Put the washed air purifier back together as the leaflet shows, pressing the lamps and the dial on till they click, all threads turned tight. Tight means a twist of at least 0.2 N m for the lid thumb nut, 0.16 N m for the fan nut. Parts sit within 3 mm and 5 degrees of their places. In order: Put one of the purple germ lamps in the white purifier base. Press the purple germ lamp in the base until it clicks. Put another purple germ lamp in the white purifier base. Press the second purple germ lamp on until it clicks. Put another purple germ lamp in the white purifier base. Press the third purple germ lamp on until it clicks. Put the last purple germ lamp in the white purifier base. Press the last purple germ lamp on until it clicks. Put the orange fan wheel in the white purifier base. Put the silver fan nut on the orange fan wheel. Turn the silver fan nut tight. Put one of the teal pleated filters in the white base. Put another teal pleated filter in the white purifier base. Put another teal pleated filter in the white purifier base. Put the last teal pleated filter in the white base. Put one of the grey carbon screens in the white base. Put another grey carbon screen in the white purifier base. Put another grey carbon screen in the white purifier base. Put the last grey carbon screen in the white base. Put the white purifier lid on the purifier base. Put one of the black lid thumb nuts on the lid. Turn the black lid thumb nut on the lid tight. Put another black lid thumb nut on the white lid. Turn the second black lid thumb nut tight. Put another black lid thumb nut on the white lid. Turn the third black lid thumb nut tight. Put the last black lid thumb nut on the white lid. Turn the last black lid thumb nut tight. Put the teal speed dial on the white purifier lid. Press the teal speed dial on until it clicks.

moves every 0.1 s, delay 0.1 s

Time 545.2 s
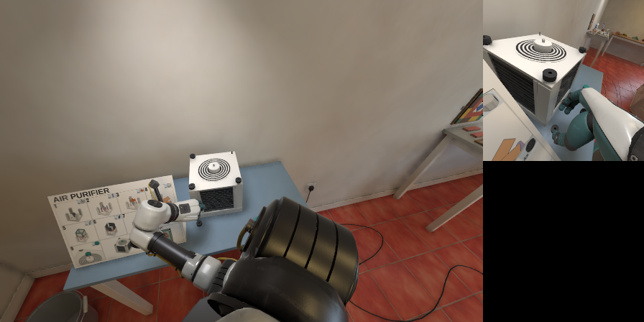C542 R448667358486592538594500534041t515519624i524575625m506575625r490540566l479539559e493634282 E436542

R506529506501509501500
R503518502
R501508500500501500500
hold
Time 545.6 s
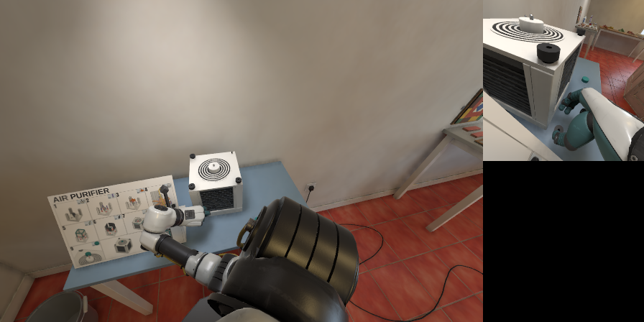C542 R450679360490591540597500524041t515519624i524575625m506575625r490540566l479539559e493633285 E436542

R500498499
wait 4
R499499500
hold
hold
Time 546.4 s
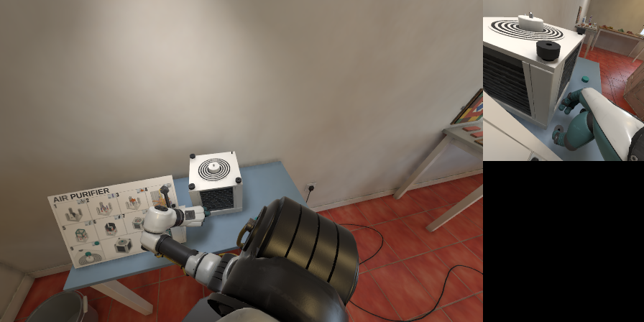C542 R450679360490591541597500524041t515519624i524575625m506575625r490540566l479539559e492633286 E436542

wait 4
R500502498
R500508497501500500500
R501515497
R501520498
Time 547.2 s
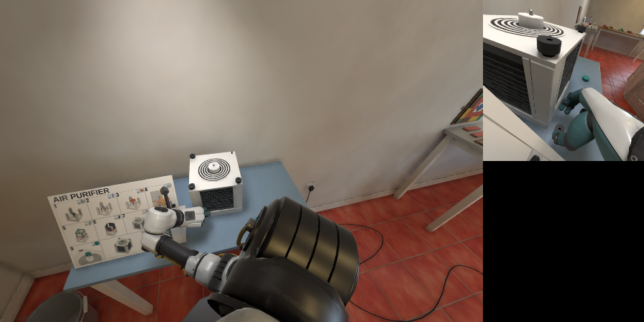C542 R450681360490591541597500524041t515519624i524575625m506575625r490540566l479539559e492633285 E436542

R500522498
R500521498
R500516499
R500510499
